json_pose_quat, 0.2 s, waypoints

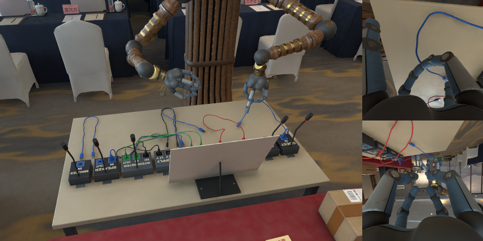R 528 -267 224, 10 90 -42, -59 39 70, 38, tips 0 -29 179, 29 0 179, 0 28 179, -29 0 179. L 497 100 77, 1 0 -100, 66 75 0, 0, tips 0 8 163, 128 0 171, 0 -7 163, -123 0 174. Base. Camera 1772 -589 965, -79 15 -60, 19 98 0
{"right": {"position": [0.528, -0.267, 0.224], "rotation": [0.208, -0.237, 0.809, 0.496], "gripper": 0.038, "thumb": [0.000, -0.029, 0.179], "index": [0.029, 0.000, 0.179], "middle": [0.000, 0.028, 0.179], "ring": [-0.029, 0.000, 0.179]}, "left": {"position": [0.497, 0.100, 0.077], "rotation": [0.004, 0.353, 0.936, 0.001], "gripper": 0.000, "thumb": [0.000, 0.008, 0.163], "index": [0.128, 0.000, 0.171], "middle": [0.000, -0.007, 0.163], "ring": [-0.123, 0.000, 0.174]}, "base": [0.000, 0.000, 0.000]}

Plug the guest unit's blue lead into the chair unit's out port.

{"right": {"rotation": [0.204, -0.235, 0.813, 0.492], "gripper": 0.039, "thumb": [0.000, -0.030, 0.179], "index": [0.028, 0.000, 0.179], "middle": [0.000, 0.029, 0.179]}, "left": {"position": [0.440, 0.135, 0.048], "rotation": [0.001, 0.328, 0.945, -0.002], "thumb": [0.000, -0.005, 0.152], "index": [0.122, 0.000, 0.174], "middle": [0.000, 0.013, 0.146], "ring": [-0.118, 0.000, 0.176]}}
